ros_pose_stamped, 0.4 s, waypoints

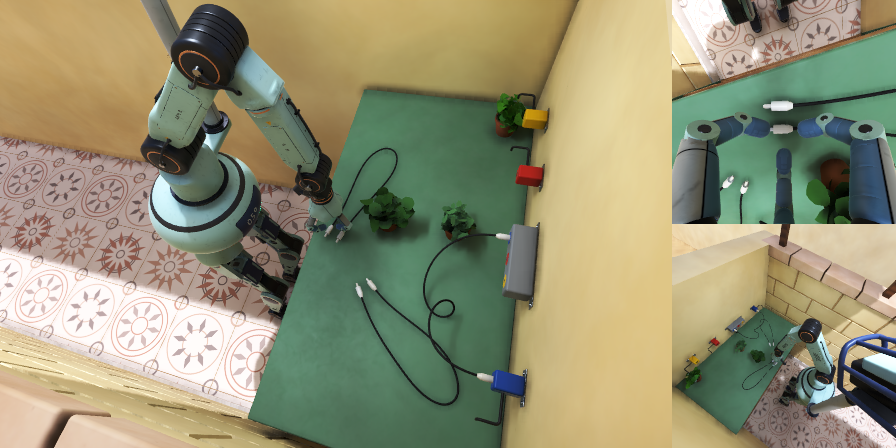R 349 5 51, 2 0 -100, 73 68 1, 34, tips 0 -25 133, 22 12 132, -21 12 132. Base. Camera 654 -472 1043, -26 42 -87, 95 28 -15
pose: {position: {x: 0.3485, y: 0.0053, z: 0.0514}, orientation: {x: 0.400, y: 0.917, z: 0.001, w: 0.008}}
gripper: {position: 0.0337}
thumb: {thumb_x: 0.0000, thumb_y: -0.0252, thumb_z: 0.1328}
index: {index_x: 0.0216, index_y: 0.0124, index_z: 0.1324}
middle: {middle_x: -0.0212, middle_y: 0.0122, middle_z: 0.1323}
base: {forward: 0.0000, left: 0.0000, turn_left: 0.000}

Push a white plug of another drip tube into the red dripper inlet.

pose: {position: {x: 0.3676, y: -0.0070, z: 0.0138}, orientation: {x: 0.377, y: 0.926, z: 0.001, w: 0.007}}
gripper: {position: 0.0391}
thumb: {thumb_x: 0.0000, thumb_y: -0.0276, thumb_z: 0.1320}
index: {index_x: 0.0240, index_y: 0.0141, index_z: 0.1324}
middle: {middle_x: -0.0236, middle_y: 0.0139, middle_z: 0.1323}
base: {forward: 0.0000, left: -0.0001, turn_left: 0.000}
